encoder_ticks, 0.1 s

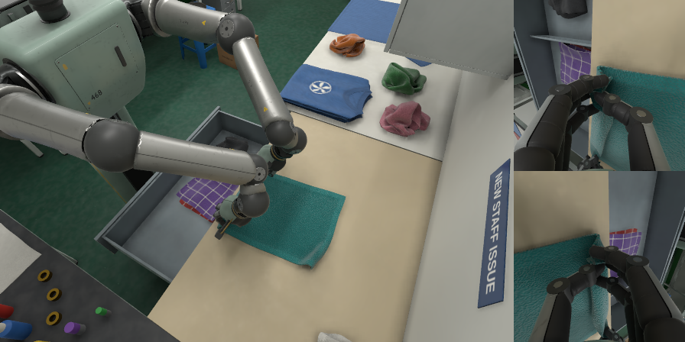R joints 96 -2 -137 54 -72 56 -40, 531 -85 818, -48 3 -87, -87 -1 48, 0, tips 0 -2 142, 23 -3 142, 0 16 149, -23 -3 142. L joints 97 2 -137 56 -73 55 -42, 531 121 821, -49 -2 -87, 87 0 -49, 0, tips 0 2 141, 23 3 142, 0 -16 149, -23 -3 145. Torso joints 692. Base. Camera 832 -357 1592, -32 49 -81, 87 49 -4
3137,2024,494,2658,1232,2685,1596,0,0,-2,142,23,-3,142,0,16,149,-23,-3,142,3148,2066,486,2686,1221,2677,1565,0,0,2,141,23,3,142,0,-16,149,-23,-3,145,692,0,0,2048

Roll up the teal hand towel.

3136,2028,502,2661,1237,2669,1602,0,0,13,132,23,-5,141,0,-7,140,-23,-5,141,3147,2072,494,2689,1226,2661,1571,0,0,-12,133,23,4,142,0,5,140,-23,4,141,692,0,0,2048
